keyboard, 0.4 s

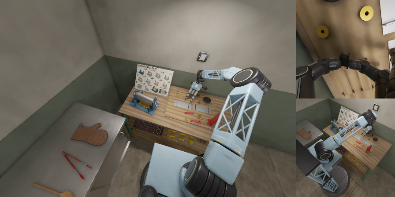R 526 861 752, 0 100 0, -62 0 -78, 14, tips 0 -22 158, 30 109 169, 0 15 160, -30 108 170. Base. Head 17 52. Camera 1775, 1 79 62, 100 -1 0

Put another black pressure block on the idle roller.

> a101 r38 s12 e14 x13 thumb 0 1 0 index 0 -9 5 middle 0 -2 -1 ring 0 -6 4
